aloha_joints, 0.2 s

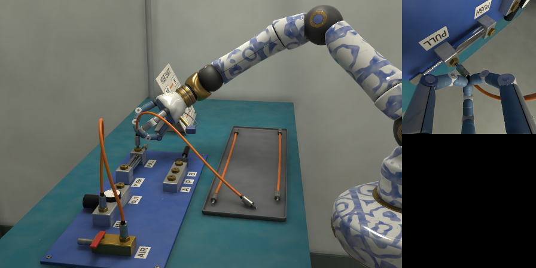R joints 45 49 32 83 57 35 -115, 731 -106 95, 72 50 -49, 32 39 86, 3, tips 0 -12 131, 12 3 134, -4 0 134. Torso joints 434. Base. Camera 385 995 497, 15 -93 -34, -99 -15 0
[0.790, 0.858, 0.557, 1.444, 0.995, 0.608, -2.016, 0.02, 0.000, -0.012, 0.131, 0.012, 0.003, 0.134, -0.004, 0.000, 0.134, 0.434, 0.000, 0.000, 0.000]

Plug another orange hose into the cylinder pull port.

[0.788, 0.860, 0.556, 1.443, 0.994, 0.608, -2.014, 0.00, 0.000, -0.009, 0.130, 0.001, 0.001, 0.128, 0.006, -0.004, 0.127, 0.434, 0.000, 0.000, 0.000]
